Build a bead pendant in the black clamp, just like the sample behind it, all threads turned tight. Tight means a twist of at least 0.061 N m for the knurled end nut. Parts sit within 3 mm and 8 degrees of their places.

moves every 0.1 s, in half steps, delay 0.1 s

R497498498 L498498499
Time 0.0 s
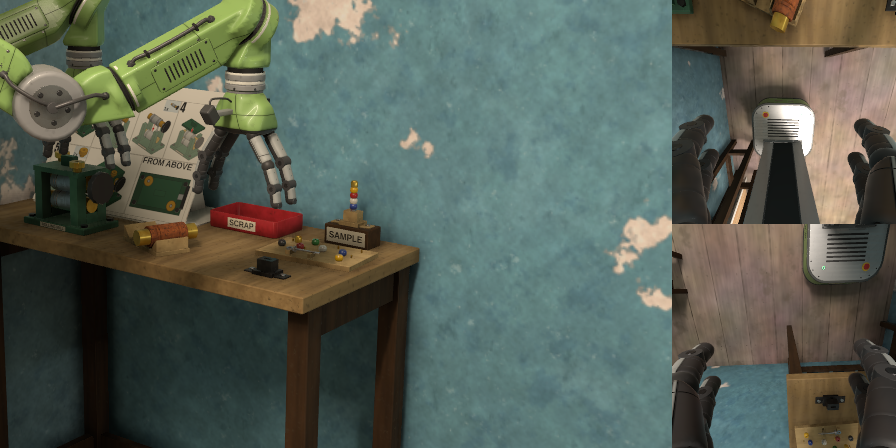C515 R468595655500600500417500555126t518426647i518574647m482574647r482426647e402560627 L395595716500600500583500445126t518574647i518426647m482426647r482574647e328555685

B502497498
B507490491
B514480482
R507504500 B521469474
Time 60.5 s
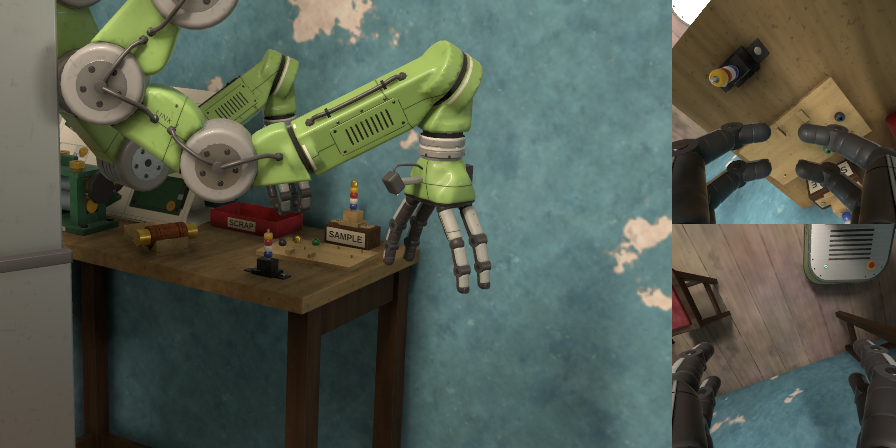C515 R536608604500600500440500580126t518426647i518574647m482574647r482426647e464573598 L482624742513599504470500595021t518519631i518481631m482482631r482519631e420592696

L507512532502578502500
L507512532502578500500
L505514532500578498500
L503516531500576498500
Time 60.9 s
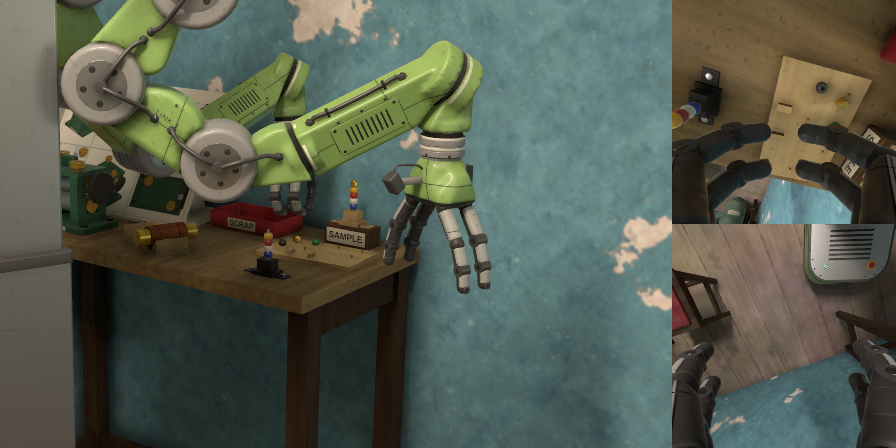C515 R536608604500600500440500580126t518426647i518574647m482574647r482426647e464573598 L484627750509600496533501594021t518519631i518481631m482482631r482519631e425587702

L501518533502576498500
L500520537502578498500
L500522537500576498500
L499522534500570500500
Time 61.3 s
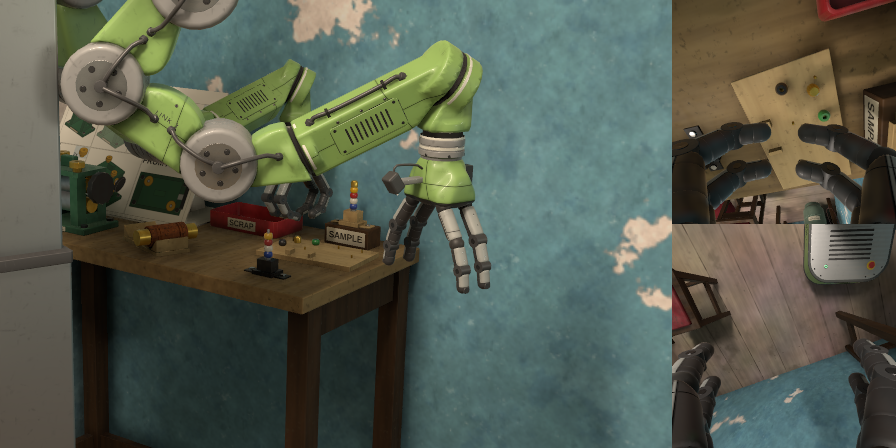C515 R536608604500600500440500580126t518426647i518574647m482574647r482426647e464573598 L485631756507599492574500567021t518519631i518481631m482482631r482519631e428583709

L498520530502560500500
L499512522502544498500
L499506514502528498500
L497504505500514498500
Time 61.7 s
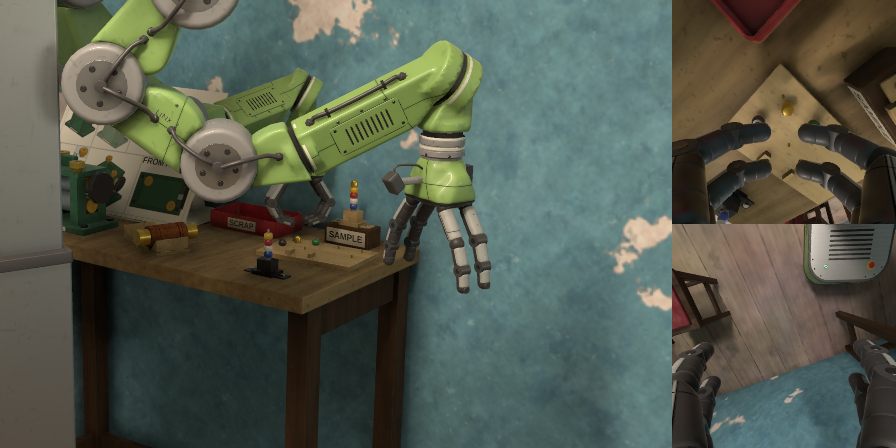C515 R536608604500600500440500580126t518426647i518574647m482574647r482426647e464573598 L485636764502599489598500521021t518519631i518481631m482482631r482519631e432579714

hold
hold
hold
L500504498506498501500
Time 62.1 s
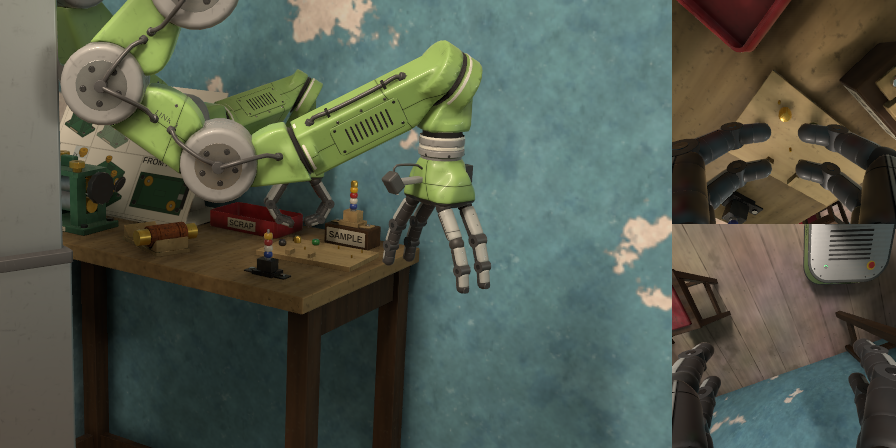C515 R536608604500600500440500580126t518426647i518574647m482574647r482426647e464573598 L485637765502599489599500515021t518519631i518481631m482482631r482519631e432579715

L501510496510498502500
L499518496512496503500
L501524496512496503500
L501528496510496502500
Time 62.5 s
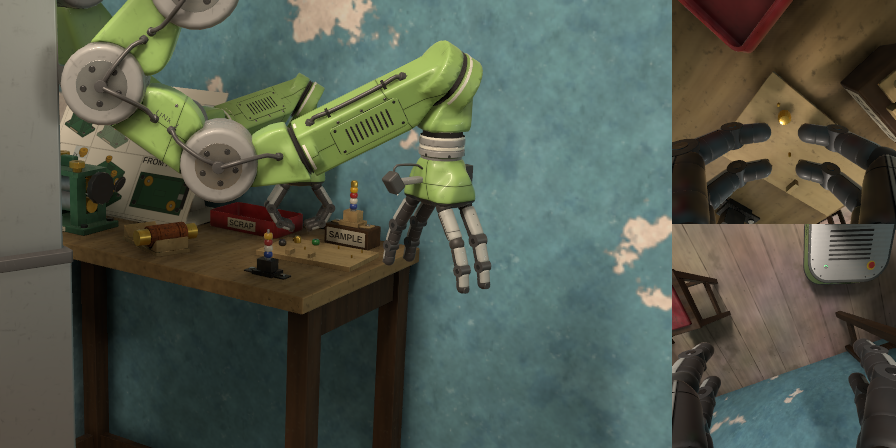C515 R536608604500600500440500580126t518426647i518574647m482574647r482426647e464573598 L485639765501600495599500517021t518519631i518481631m482482631r482519631e431581712

L498528498508496502500
L498522500
L498516500
L498508500
